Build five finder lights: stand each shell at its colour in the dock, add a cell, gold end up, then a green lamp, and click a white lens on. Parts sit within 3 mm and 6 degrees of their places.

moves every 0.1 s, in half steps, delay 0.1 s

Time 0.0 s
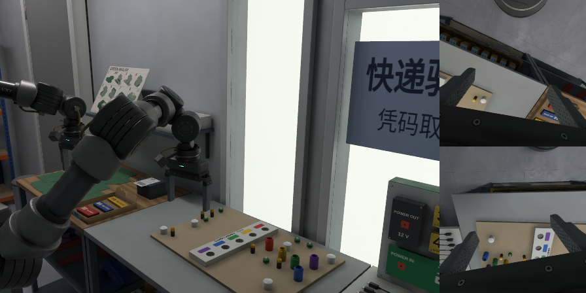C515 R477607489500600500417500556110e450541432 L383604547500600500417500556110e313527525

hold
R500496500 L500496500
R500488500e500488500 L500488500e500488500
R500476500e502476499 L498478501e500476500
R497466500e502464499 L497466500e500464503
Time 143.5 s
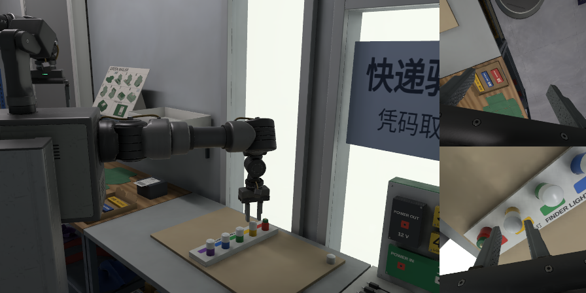C515 R532664584500600500404500473028e529568529 L350555584500600500402500482110e316479519

hold
hold
hold
hold
R500506500
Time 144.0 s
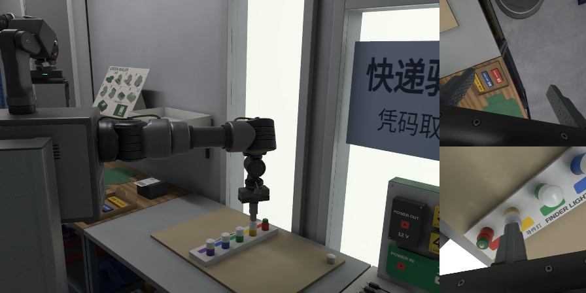C515 R532664584500600500404500473000e529568529 L350555584500600500402500482110e316479519

R499512498
R499514498
R498514501
R500520500
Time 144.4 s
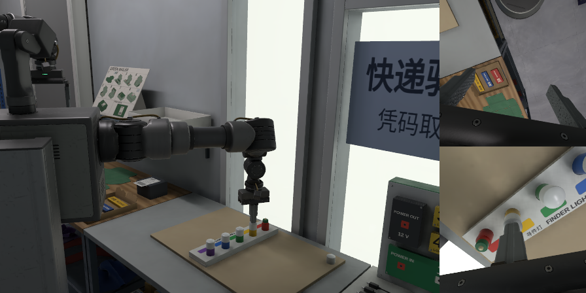C515 R532665584500600500404500473000e529568530 L350555584500600500402500482110e316479519

R500528500
hold
R503528500
hold
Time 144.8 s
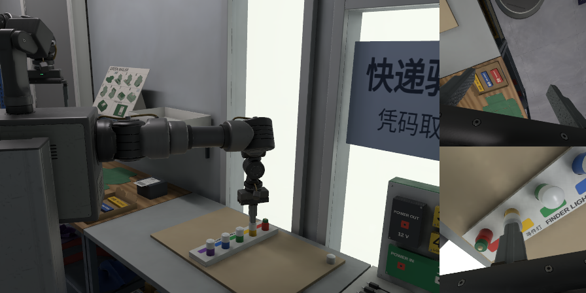C515 R532665584501600501404501473000e529568530 L349555583500600500402500482110e316479519

hold
R503512500
R504498499
R516488491
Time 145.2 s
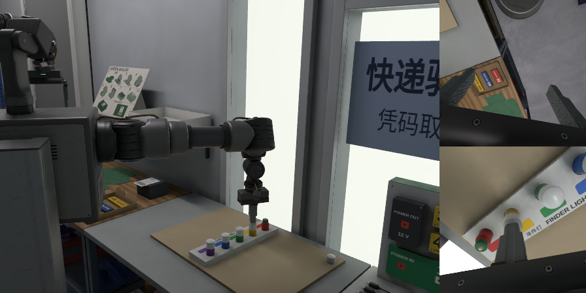C515 R532665584501600500404501473000e529568530 L349555583500600500402500482110e316479519

R531484481501498502500
R554490462497492500500
R575504449495484497540
R587514444493480495540
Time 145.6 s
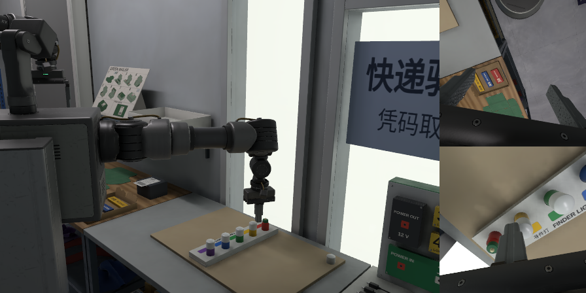C515 R539663580500600499405500470000e530568526 L350555584500600500402500482110e316479519

R592520445493480495540
R591520443492480494531
R591518441492480494500
R590514442492480494500
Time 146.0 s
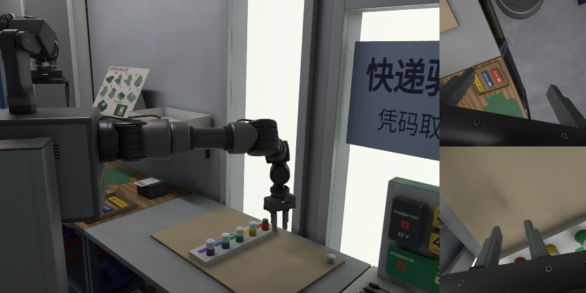C515 R558667568504600494410501457042e530568524 L350555584500600500402500482110e316479519

R590514442492480494500
R590518445493480495500
R592518445493482495500
R586516450492482494500
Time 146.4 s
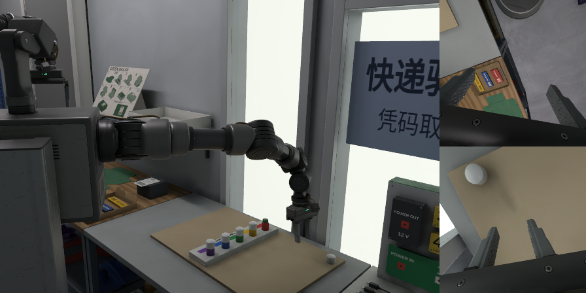C515 R575670557508599490416501445044e529571528 L350555584500600500402500482110e316479519

R575514455492480494500
R558510463492480494500
R543508471493482495500
R524504485496488495500
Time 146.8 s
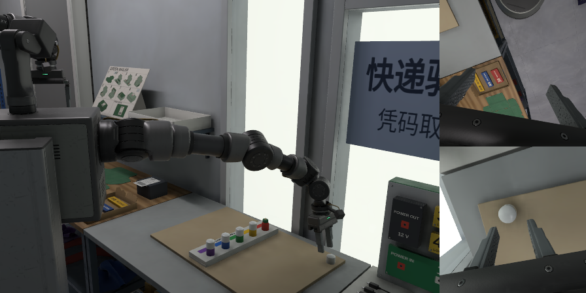C515 R594673545514598485426500432044e525582535 L350555584500600500402500482110e316479519

R509502495
hold
R499500498500500500500
R497502500
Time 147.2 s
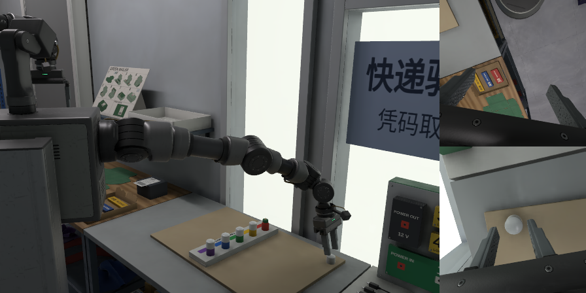C515 R597674544516597484430500428044e525584535 L350555584500600500402500482110e316479519

R500514500
R500528500
R500536500
R500534500
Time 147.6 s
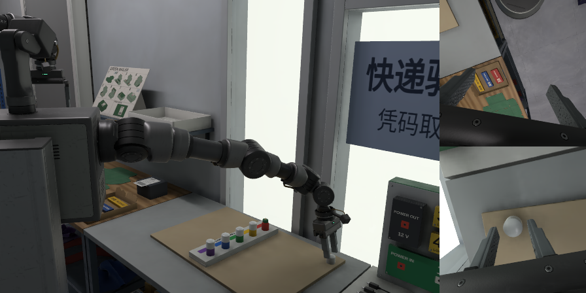C515 R597678543516597484430500428044e524587535 L350555584500600500402500482110e316479519

R499524498
R499514498
hold
hold
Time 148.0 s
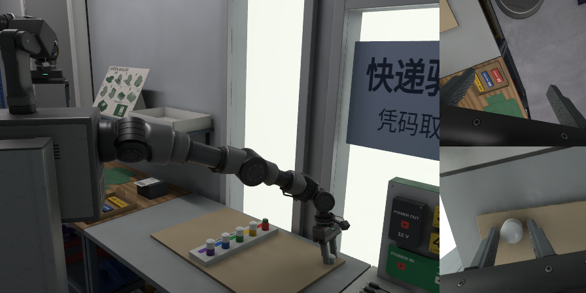C515 R597683543516597484430500428044e522594534 L350555584500600500402500482110e316479519

R500500500
R500500500500500500475
hold
hold
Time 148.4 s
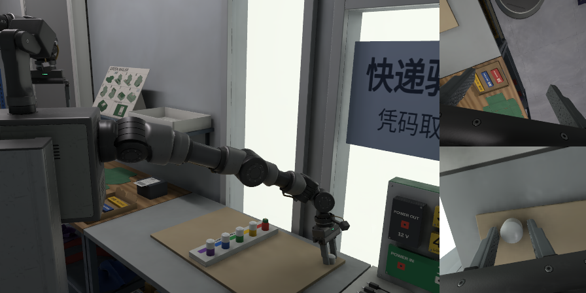C515 R597683543516597484430500428037e522594534 L350555584500600500402500482110e316479519

hold
hold
hold
R495492507
R484478519
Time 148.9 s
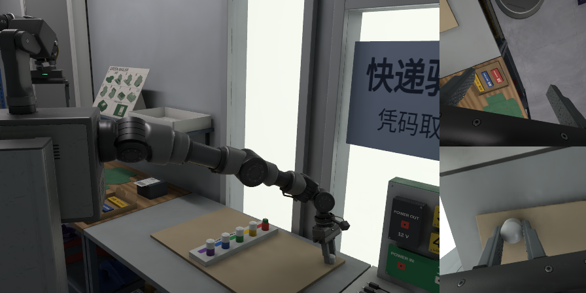C515 R596683543516597484430500428029e522594534 L350555584500600500402500482110e316479519

R466468537
R442468555
R428468569
R423470573
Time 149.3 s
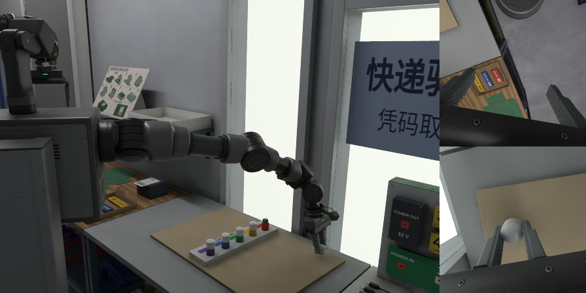C515 R588677553517597485430501428029e524582537 L350555584500600500402500482110e316479519

R423472576
R427474575
R426474576
R424474578
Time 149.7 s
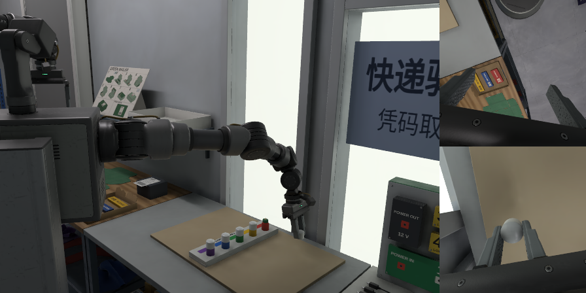C515 R572671569516597484430500428029e525574539 L350555584500600500402500482110e316479519

R426472576e484484537
R426472576e478484542
R428474572
R435480566
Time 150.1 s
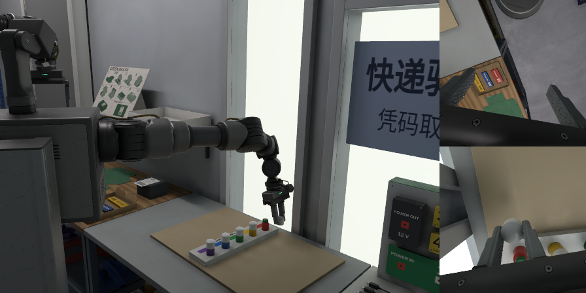C515 R556665585516597485430500428029e522571546 L350555584500600500402500482110e316479519

R445488555
R457494545
R474500528
R489502512
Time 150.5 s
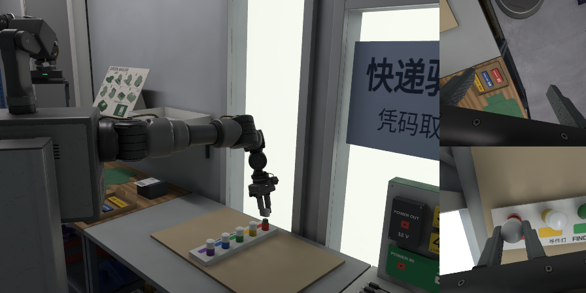C515 R545663596516597484430500428029e517570554 L350555584500600500402500482110e316479519

hold
hold
hold
R505500493
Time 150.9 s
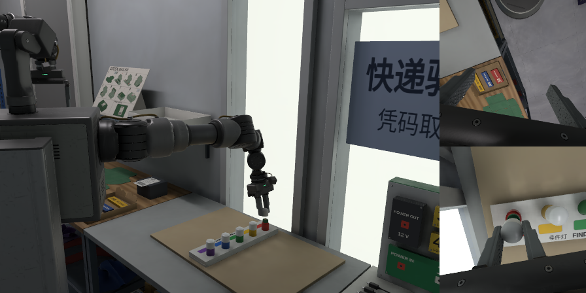C515 R545663597516597484430500428029e516571556 L350555584500600500402500482110e316479519

R507502489
R505506490
R502510496
R502516499
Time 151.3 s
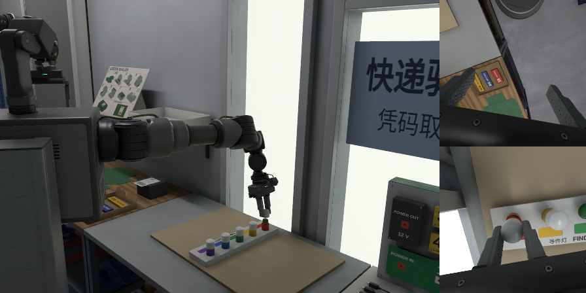C515 R546664595516597484430500428029e517571555 L350555584500600500402500482110e316479519

R500520500
R498520501
R498518501
R500514500
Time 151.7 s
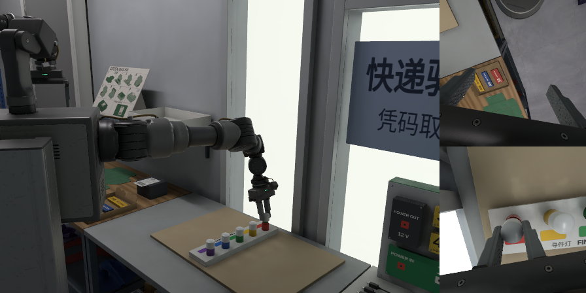C515 R546668595516597484430500428029e516573556 L350555584500600500402500482110e316479519

R500510500
R499506498
hold
hold
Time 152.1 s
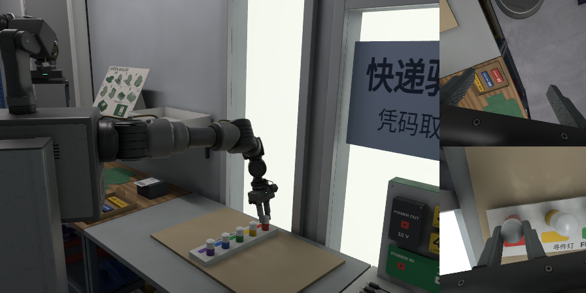C515 R546670595516597484430500428029e515574556 L350555584500600500402500482110e316479519

hold
R500500500500500500510
hold
hold
R500498500
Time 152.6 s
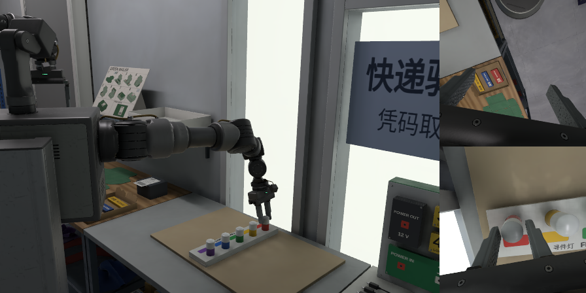C515 R546670595516597484430500428039e515574556 L350555584500600500402500482110e316479519

R500492500
R500480500
R499470498
R499468498
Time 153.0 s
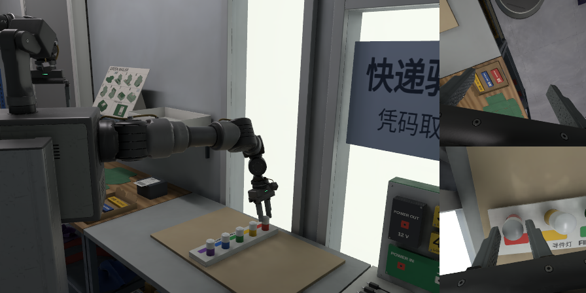C515 R546668596516597484430500428039e516573556 L350555584500600500402500482110e316479519

R499474498
R500488500
hold
hold
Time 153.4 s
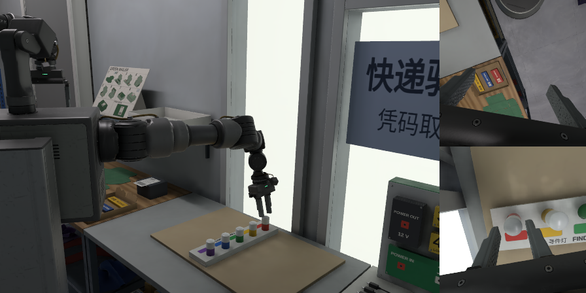C515 R546663595516597485430500428039e517571554 L350555584500600500402500482110e316479519

R500500500500500500461
hold
hold
hold
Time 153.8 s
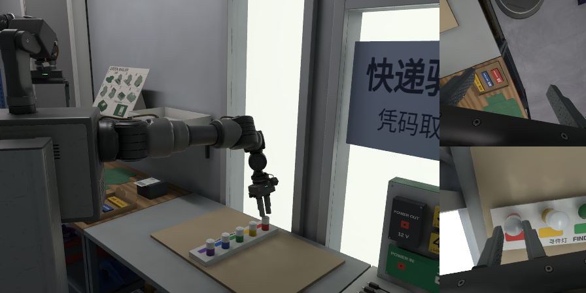C515 R546663595516597484430500428022e517571554 L350555584500600500402500482110e316479519

hold
hold
R500504500
R499510498
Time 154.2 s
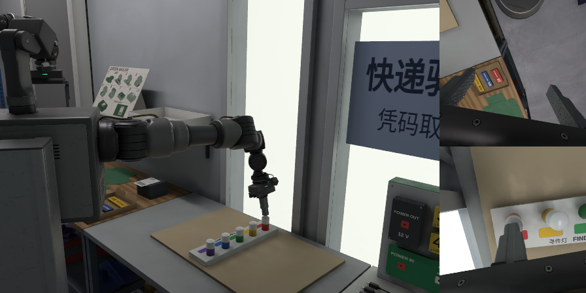C515 R546664595516597484430500428000e517571554 L350555584500600500402500482110e316479519

R499514498
R500514500
R502520499
R503528497
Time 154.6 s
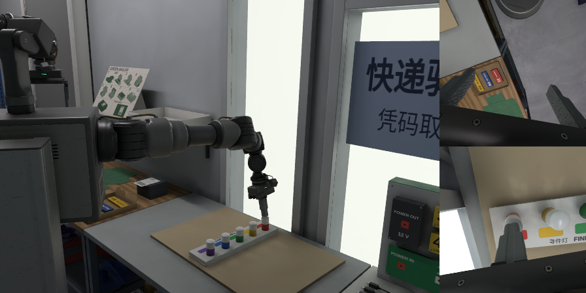C515 R545665596516598485430501428000e516572555 L349555584500600500402500482110e316479519

R505530496
hold
hold
hold
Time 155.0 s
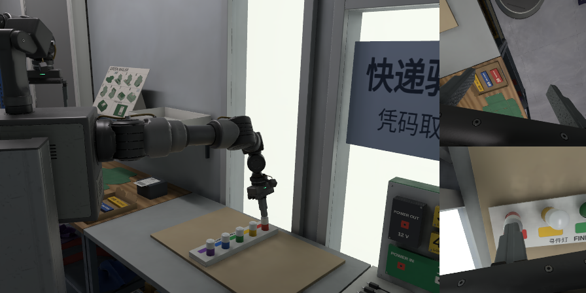C515 R545665596517598486430501428000e516572555 L348555583500600500402500482110e316479519

R506514498
R506496498
R506478498
R502456499498500501540e505474493
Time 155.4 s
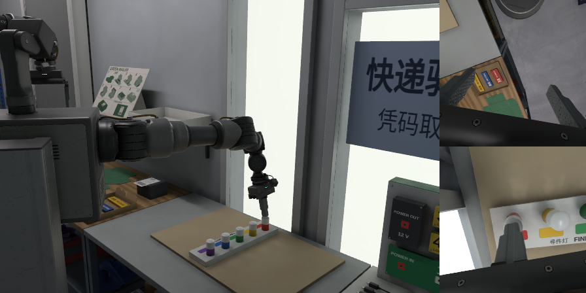C515 R546664596516597485430500428000e517572554 L350555584500600500402500482110e316479519

R496432498500500500540e508460491
R495420497500500500540e508454488
R497422497500500500540e505458490 Le498500501
R500432500499500498540e502458493
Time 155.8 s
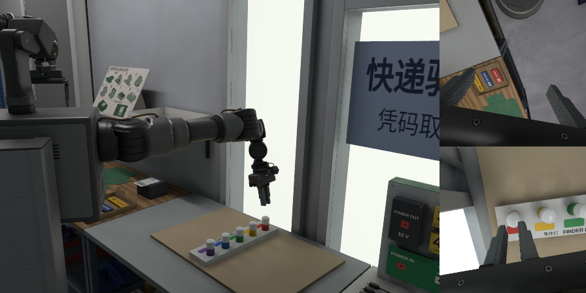C515 R546650595516598485430500428024e519564552 L350555584500600500402500482110e316479519

R503448500499500498538e497456500
R503460500e495464504
R499476498e497480503
hold
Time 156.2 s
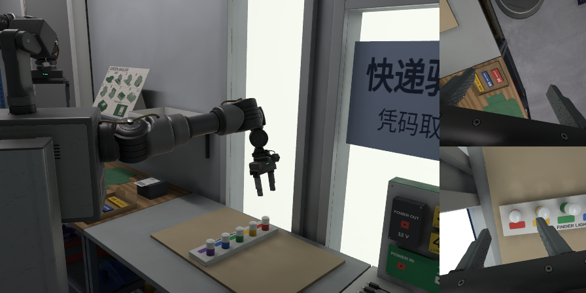C515 R546640595516597485430500428070e519556551 L350555584500600500402500482110e316479519

hold
hold
hold
hold
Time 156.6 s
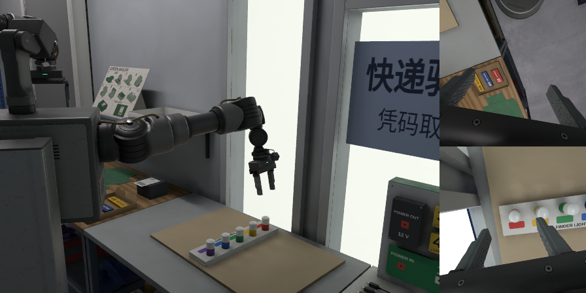C515 R546639595516597484430500428070e519555551 L350555584500600500402500482110e316479519

hold
hold
R500500500
hold
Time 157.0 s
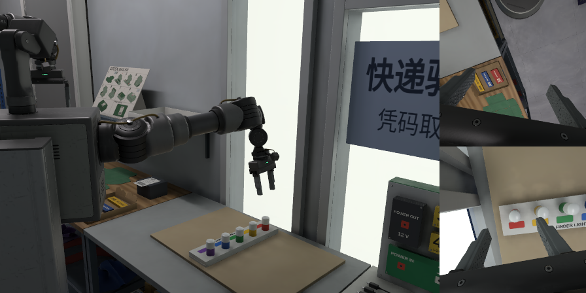C515 R546639595516597484430500428070e519555551 L350555584500600500402500482110e316479519

hold
hold
hold
hold
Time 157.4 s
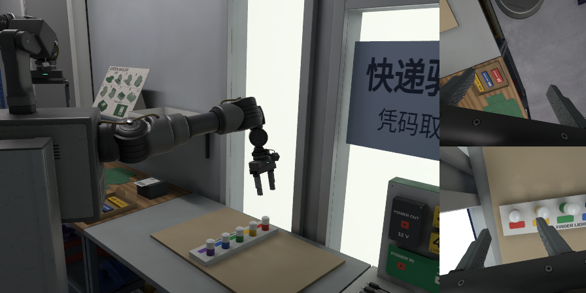C515 R546639595516597484431500428070e519555551 L350555584500600500402500482110e316479519

hold
hold
hold
hold
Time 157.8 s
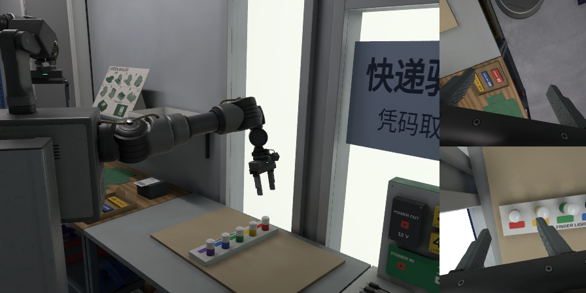C515 R546639595516597484430500428070e519555551 L350555584500600500402500482110e316479519

done
